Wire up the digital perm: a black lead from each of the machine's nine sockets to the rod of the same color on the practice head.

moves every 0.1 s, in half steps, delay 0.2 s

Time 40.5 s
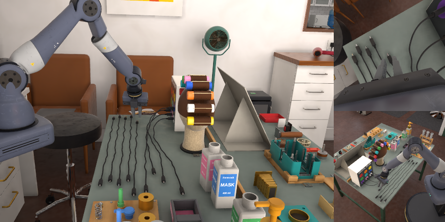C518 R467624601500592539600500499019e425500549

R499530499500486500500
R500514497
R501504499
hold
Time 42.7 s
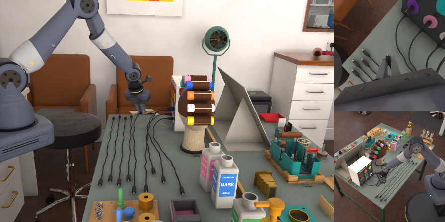C518 R475616601518592534588500453012e421496548

R542468498500538500500
R540472498500538500500
R537476498500538500500
R535482500500538500500
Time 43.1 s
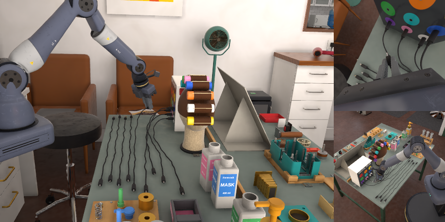C518 R485608601528592527569500428012e420495548

R534486501499538499500
R530494500500538500500
R527496500501538499500
R524500500501538499500
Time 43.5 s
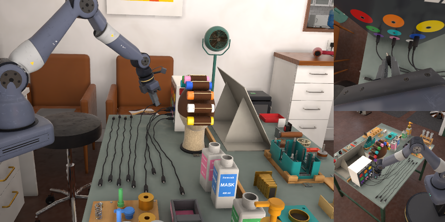C518 R492606601534592518546500411012e421497550

R518502500500536500500
R511502499500522500500
hold
hold
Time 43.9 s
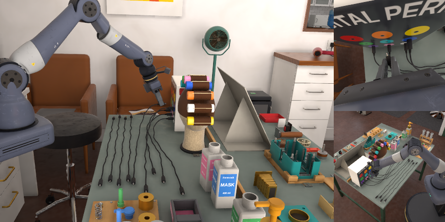C518 R497606602538592510525500403012e423501553

R499498499500500500500
R500498500500504500500
R513498504500516500500
R526496507500526500500
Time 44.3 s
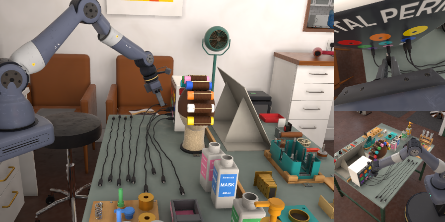C518 R497606602538592508521500402012e423501553

R527498506500520500500
R523498502
R518498498
R517498499
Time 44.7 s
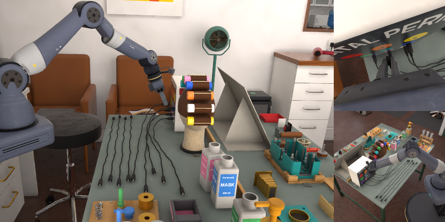C518 R502606603539592504510500400012e425505555

R517498499
R520498499
R524498500
R528498501
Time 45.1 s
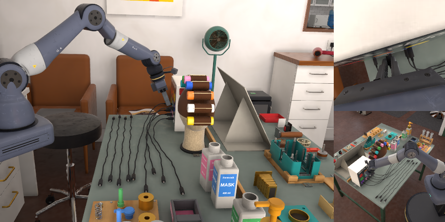C518 R505606603537593503510500401012e427508555

hold
R521496500
hold
hold
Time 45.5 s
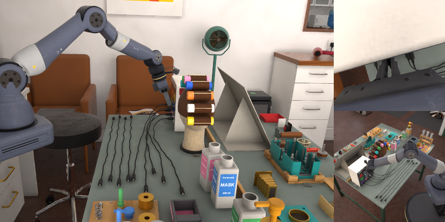C518 R505606603536593503510499401012e428509555

R508496500
R499496499503500494510
R497496497501500496507
hold
hold
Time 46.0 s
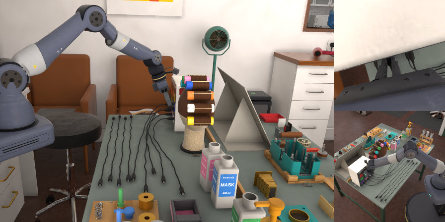C518 R506606603538593504510500401019e427508555

R497494500
R491478498
R484464497500498500500
R477466498500486500500
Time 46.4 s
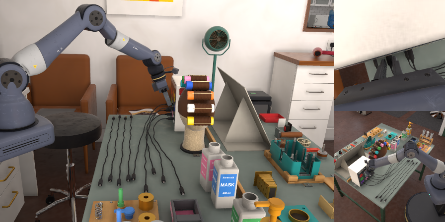C518 R505604603538592504510500401019e426506555

R469474502500472500500
R459484506500464500500
R450492514500462500500
R443500518500462500500
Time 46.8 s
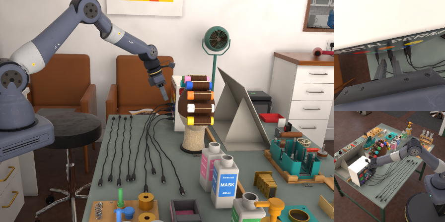C518 R498599604537592510527500404019e421499552

R440506521500464500500
R439514523500464500500
R439520523501462501500
R442524523501462501500
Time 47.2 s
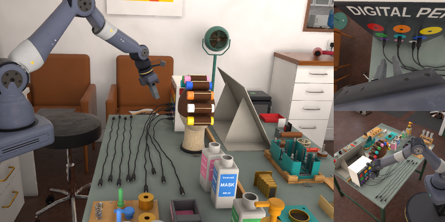C518 R486600608533592520553499415019e417494552

R444526523500464500500
R444528523500464500500
R444528520501464501500
R447528520501464501500
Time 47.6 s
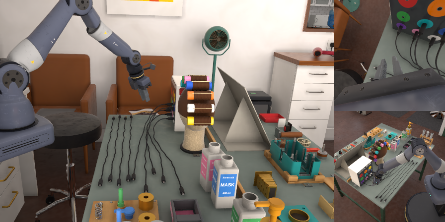C518 R472607614525592529576500436019e414494553

R449526521500462500500
R454526518500462500500
R460528515500462500500
R469530510500464500500
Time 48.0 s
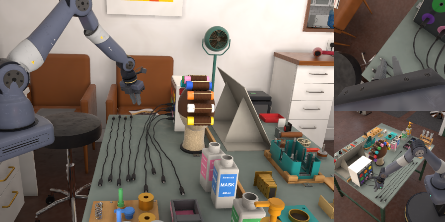C518 R463612618517592535590500456019e414495556

R478530507501464501500
R486528504501462501500
R494524500500464500500
R499512499500478500500
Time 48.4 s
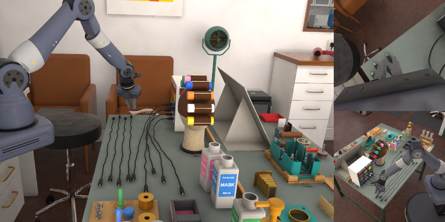C518 R458619620506592538598501482019e416500558

hold
hold
hold
hold
R500520497501484499500
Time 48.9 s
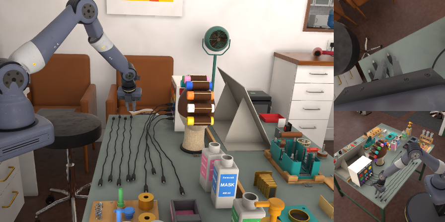C518 R457621620503592538600501492019e418501559

R500540497501470499500
R501542499501474499500
R500528500500484500500
R499516499
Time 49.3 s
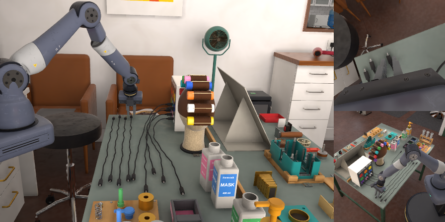C518 R458628620497592539600500507019e422507560

hold
hold
hold
R500500497500500500481
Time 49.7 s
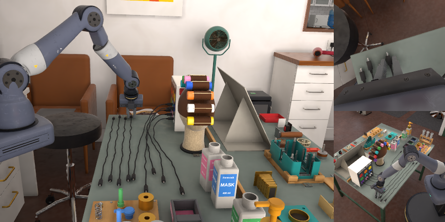C518 R457630620496592539599500510019e423509561

hold
hold
R500498500
hold
R499498499
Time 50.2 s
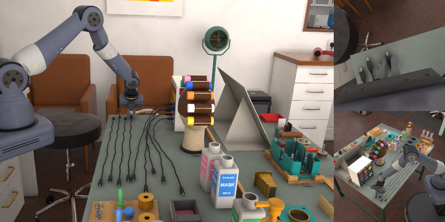C518 R458630620496592539599500510012e423509561

hold
hold
R500486497501516499500
R501474499501532499500
R503466497500538500500
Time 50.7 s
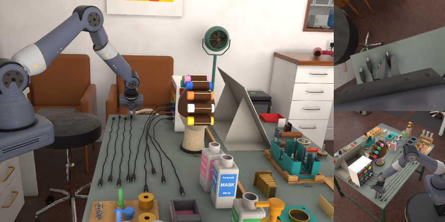C518 R458629620498592539600500506012e422508561

R508464497499538501500
R520460496500538500500
R531460493500538500500
R541464491500538500500
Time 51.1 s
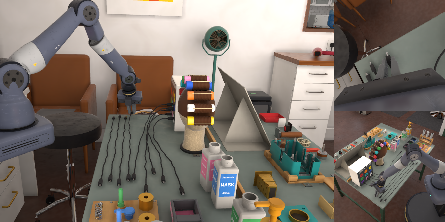C518 R460622620509592538597500477012e418501559

R549466490500538500500
R552468490500538500500
R552468490500538500500
R551470492500540500500
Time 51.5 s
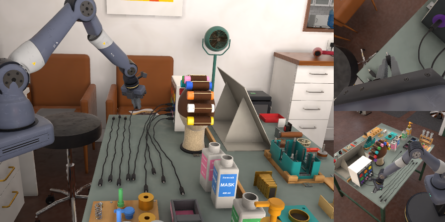C518 R470614618519592534587500451012e417499557

R551472492500540500500
R548474492500538500500
R546476491500538500500
R544480494500538500500
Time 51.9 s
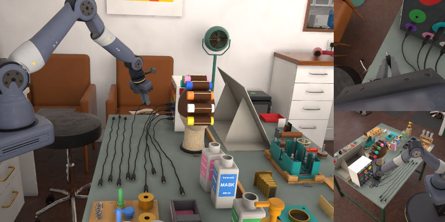C518 R480609617527592528572500431012e418499556

R539486495500538500500
R537492498500538497500
R534496498500538497500
R527500500500538500500
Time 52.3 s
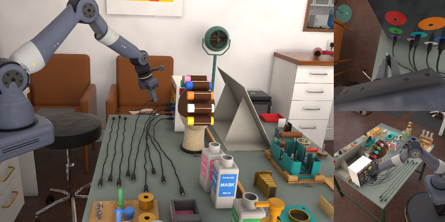C518 R489606616533592519550500413012e420502557

R521502500500536500500
R511502499500522500500
hold
hold
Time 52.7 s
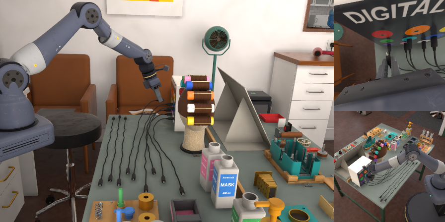C518 R495606616538592509524499403012e422507560

hold
R514500502500516500500
R529500507501530499500
R530500506501522499500
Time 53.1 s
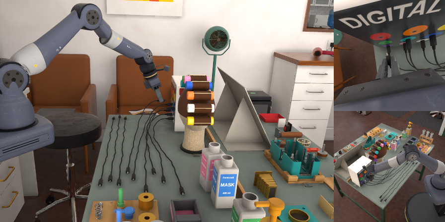C518 R495606616538592509523500403012e422508561

R523498502
R518496500
R518498500
R518498500
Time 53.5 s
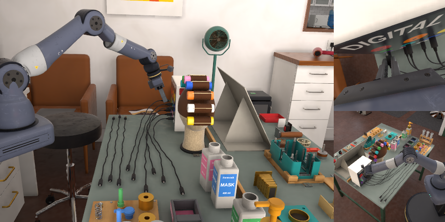C518 R501607618539592504510500401012e425513563

R521498500
R527498500
R531498501
hold
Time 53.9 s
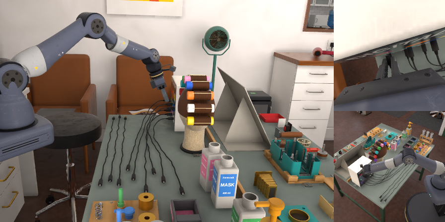C518 R503606618537593503510499400012e426516563

hold
R521498500503500494500
hold
R518498500
R507498498
R500498497503500494510
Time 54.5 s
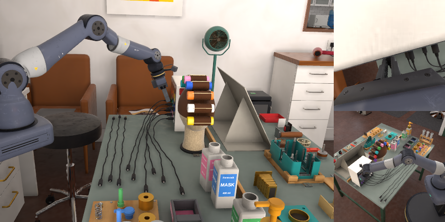C518 R504606618536593503510499401012e427517563

R500498497501500496507
hold
hold
R494490497
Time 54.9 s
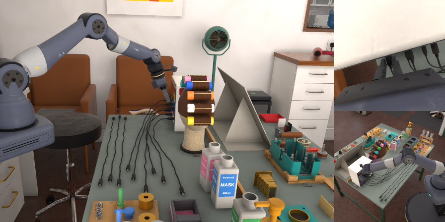C518 R504607618538592504510500401019e426515563

R489472498
R481462497500494500500
R474468496500480500500
R464478495500468500500
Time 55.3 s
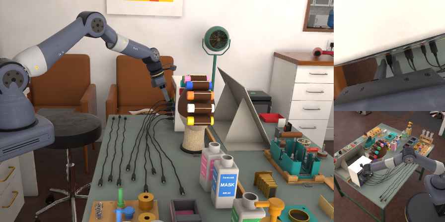C518 R502603618539592504511500401019e424511562

R454486494500464500500
R443492494500462500500
R437500495500464500500
R433508493500462500500
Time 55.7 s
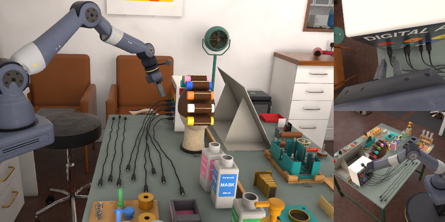C518 R494599617537592513533500406019e419501557

R433516493500462500500
R436520493500464500500
R436524493500464500500
R437526492501462501500
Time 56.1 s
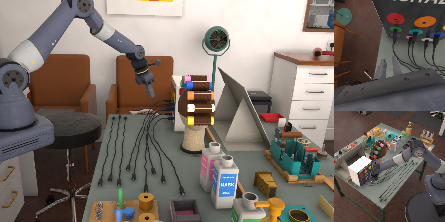C518 R480601616532592523558499419019e414494555

R439528493501462501500
R439528493499464501500
R440528494499464501500
R443526494500462500500
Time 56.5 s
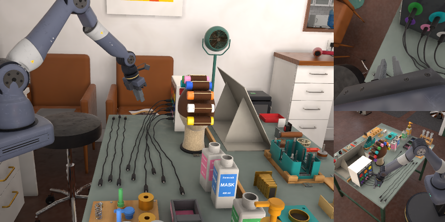C518 R467608615525592531578500438019e411492554

R450526495500462500500
R459528495500462500500
R469530496500462500500
R479530497500462500500
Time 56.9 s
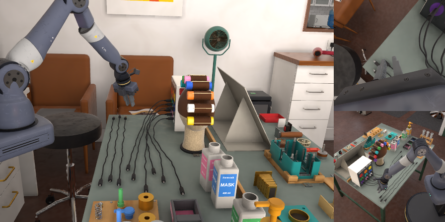C518 R455614614515592536592500461019e411493555

R489528498500462500500
R494522497501468501500
R497512497501482501500
hold
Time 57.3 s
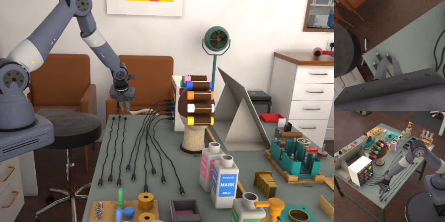C518 R451620613505592539599500488019e415497556

hold
R499518499499484499500
R499538499499470499500
R500540500500474500500
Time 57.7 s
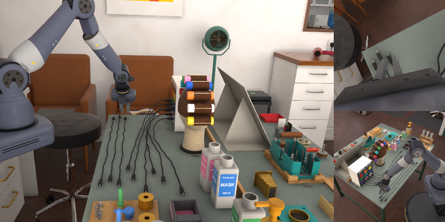C518 R451623613501592539600500497019e417498557

R500528500501486499500
R500516497501494499500
R500504497500498500500
hold
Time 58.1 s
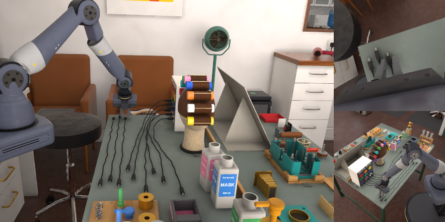C518 R451630613496592539599499511019e420504559

R499500499
hold
R499498499500500500481
hold
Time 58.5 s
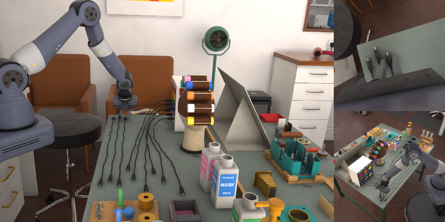C518 R451630613496592538599500511019e421504559

hold
hold
hold
hold
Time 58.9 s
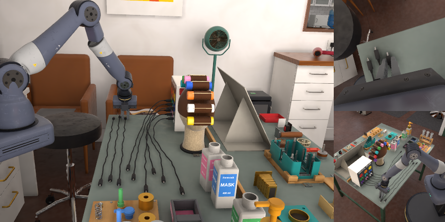C518 R451630613496592538599500511012e421504559

R501484499500516500500
R503470497500532500500
R507456495501538499500
R515452492500538500500
R531450487500538500500
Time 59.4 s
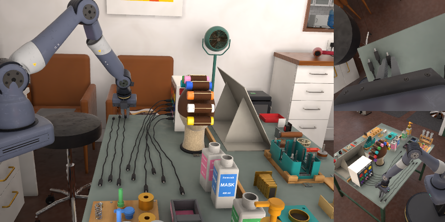C518 R452624613504592539600499492012e417499557

R544450484500538500500
R551452482500538500500
R556454480500538500500
R558454480500540500500
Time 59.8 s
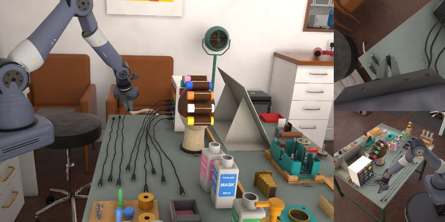C518 R460614610514592536593500464012e414493552

R557456479500540500500
R556456480500538500500
R557456479500538500500
R556456480500538500500
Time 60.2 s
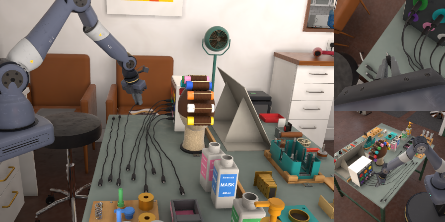C518 R471606607523592531581500442012e414490548

R556456480500540500500
R553462483500540500500
R550470486501540499500
R546480491501538499500
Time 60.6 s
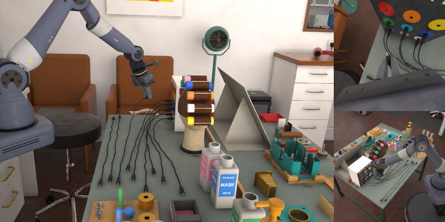C518 R485596602531592523559500419012e415489546

R542486492500538500500
R537496495500538500500
R528502499500536500500
R516502501500522500500
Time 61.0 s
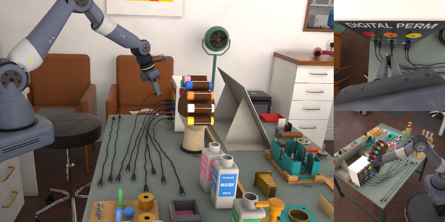C518 R494593601536592514536500407012e418493548

hold
hold
hold
hold
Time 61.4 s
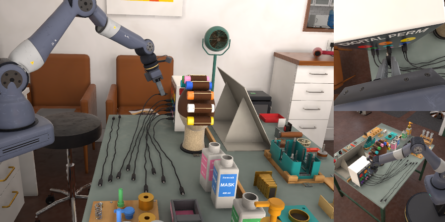C518 R497593601538592509524500403012e419495550

R513498504500516500500
R526498507500528500500
R529500507500522500500
R523498502
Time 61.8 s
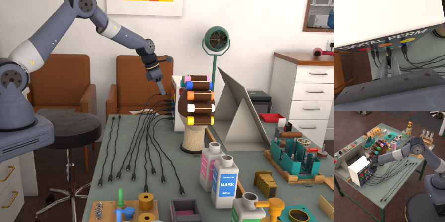C518 R500593603538592504511500401012e420498552

R520498499
R517498499
R517498499
R520498499
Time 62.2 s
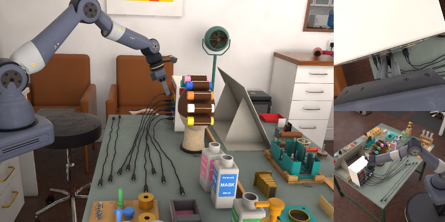C518 R504593603538592504510500400012e423501553

R524498500
R526498502
hold
hold
